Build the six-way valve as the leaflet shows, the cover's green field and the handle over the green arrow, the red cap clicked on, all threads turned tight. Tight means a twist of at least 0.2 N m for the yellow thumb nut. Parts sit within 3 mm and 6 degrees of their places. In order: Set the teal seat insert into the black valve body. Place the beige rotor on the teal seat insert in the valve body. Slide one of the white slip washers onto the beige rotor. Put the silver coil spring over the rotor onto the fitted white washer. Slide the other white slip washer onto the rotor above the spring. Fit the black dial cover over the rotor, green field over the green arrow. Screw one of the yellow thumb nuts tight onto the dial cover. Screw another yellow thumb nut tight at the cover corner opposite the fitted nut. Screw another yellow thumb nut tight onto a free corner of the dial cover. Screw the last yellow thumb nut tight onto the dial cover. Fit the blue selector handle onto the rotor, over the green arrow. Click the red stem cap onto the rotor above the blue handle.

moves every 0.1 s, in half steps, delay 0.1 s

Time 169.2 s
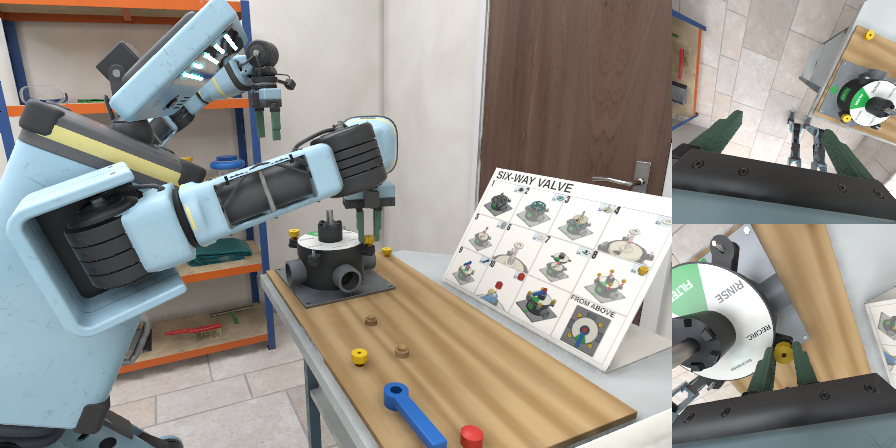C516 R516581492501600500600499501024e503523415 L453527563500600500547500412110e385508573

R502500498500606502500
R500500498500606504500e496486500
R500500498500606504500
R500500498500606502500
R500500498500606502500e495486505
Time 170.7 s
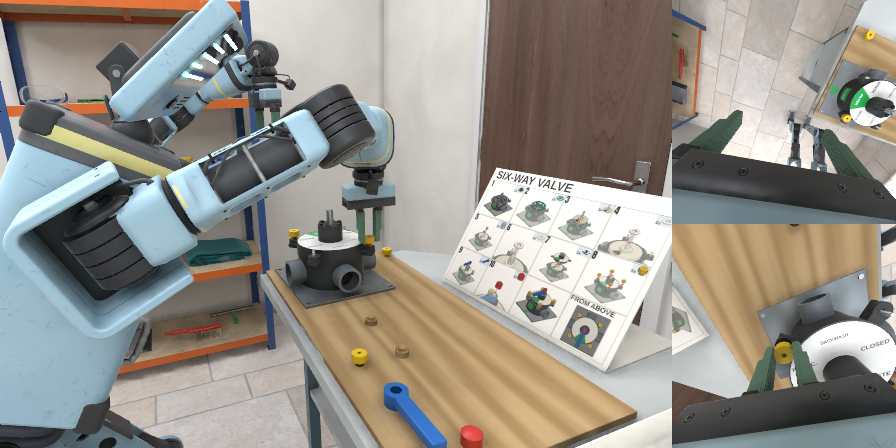C516 R516581491501600500402501481024e498511417 L453527563500600500547500412110e385508573

hold
hold
R500500500500500502511
hold
hold
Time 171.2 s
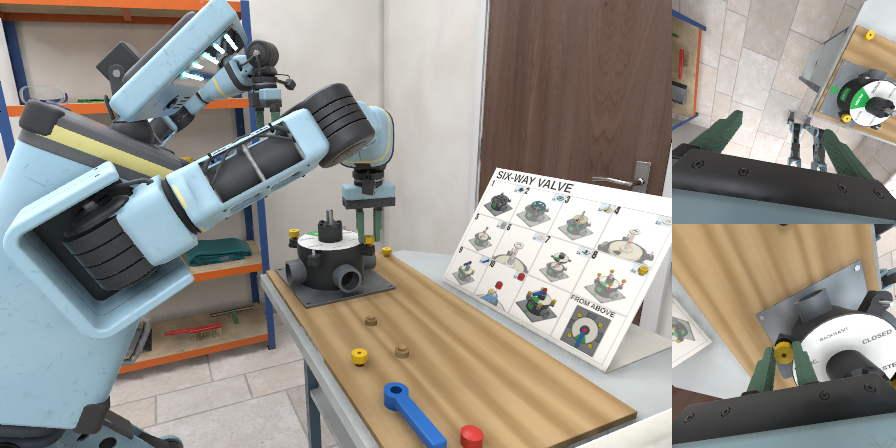C516 R516581491501600500401501484032e498511417 L453527563500600500547500412110e385508573

R500500500
R500500500500492500500
R500500500500454500500e500500498
R500500500500414500500
R500500500500398498500
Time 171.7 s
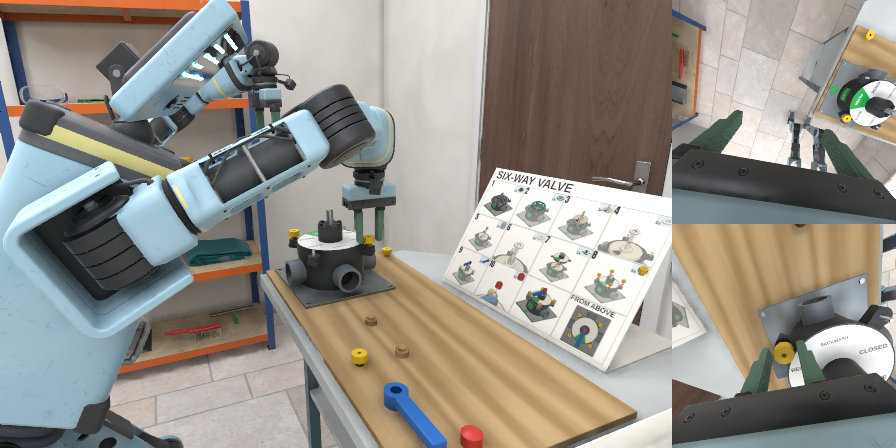C516 R516581491500600500408500460035e498511417 L453527563500600500547500412110e385508573

R500500500500396498500e509518495
R500500500500394500500
R500500500500392500500e506514499
R500502500502394500500
R500498500502394498500
